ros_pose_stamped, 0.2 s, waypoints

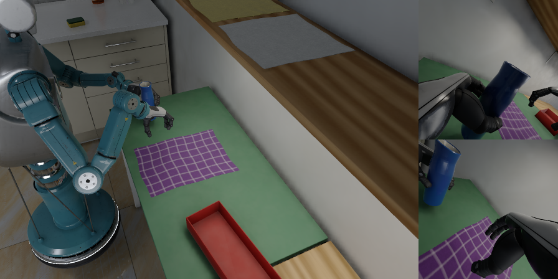R 442 -299 139, 2 1 -100, 99 15 3, 62, tips 15 8 124, 21 85 126, 4 86 125. L 482 -95 118, -13 -96 -26, -99 13 0, 44, tips 15 -17 124, 21 -75 125, 4 -78 125. Base. Camera 146 -1192 938, 37 63 -68, 87 -50 1
right_pose: {position: {x: 0.4420, y: -0.2993, z: 0.1386}, orientation: {x: 0.653, y: 0.757, z: 0.011, w: 0.007}}
right_gripper: {position: 0.0623}
right_thumb: {thumb_x: 0.0151, thumb_y: 0.0083, thumb_z: 0.1245}
right_index: {index_x: 0.0211, index_y: 0.0853, index_z: 0.1256}
right_middle: {middle_x: 0.0041, middle_y: 0.0859, middle_z: 0.1254}
left_pose: {position: {x: 0.4817, y: -0.0954, z: 0.1180}, orientation: {x: 0.524, y: -0.595, z: 0.402, w: 0.458}}
left_gripper: {position: 0.0440}
left_thumb: {thumb_x: 0.0147, thumb_y: -0.0171, thumb_z: 0.1241}
left_index: {index_x: 0.0209, index_y: -0.0746, index_z: 0.1250}
left_middle: {middle_x: 0.0036, middle_y: -0.0776, middle_z: 0.1251}
base: {forward: 0.0000, left: 0.0000, turn_left: 0.000}

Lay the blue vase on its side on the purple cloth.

right_pose: {position: {x: 0.4408, y: -0.2987, z: 0.1382}, orientation: {x: 0.654, y: 0.757, z: 0.011, w: 0.008}}
right_gripper: {position: 0.0625}
right_thumb: {thumb_x: 0.0153, thumb_y: 0.0081, thumb_z: 0.1244}
right_index: {index_x: 0.0211, index_y: 0.0855, index_z: 0.1256}
right_middle: {middle_x: 0.0041, middle_y: 0.0865, middle_z: 0.1253}
left_pose: {position: {x: 0.4816, y: -0.0949, z: 0.1183}, orientation: {x: 0.524, y: -0.598, z: 0.404, w: 0.453}}
left_gripper: {position: 0.0291}
left_thumb: {thumb_x: 0.0176, thumb_y: -0.0480, thumb_z: 0.1160}
left_index: {index_x: 0.0204, index_y: -0.0543, index_z: 0.1201}
left_middle: {middle_x: 0.0040, middle_y: -0.0652, middle_z: 0.1221}
base: {forward: 0.0000, left: -0.0082, turn_left: -0.004}
